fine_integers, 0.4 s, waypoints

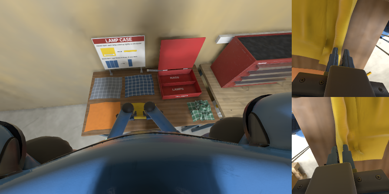R 316 -54 47, -1 0 -100, 100 0 -1, 14. L 322 87 46, -1 0 -100, -100 0 1, 14. Base. Head -6 63. Camera 93 -6 859, 45 -5 -89, -10 -99 0
31612,-5411,4721,-22156,-22242,117,1431,32237,8654,4629,22196,-22178,-100,1421,0,0,0,-1016,10978

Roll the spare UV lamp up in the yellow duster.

31188,-5293,4712,-22125,-22233,127,1131,31904,8755,4604,22188,-22172,-144,1421,-53,-22,0,-1145,10938
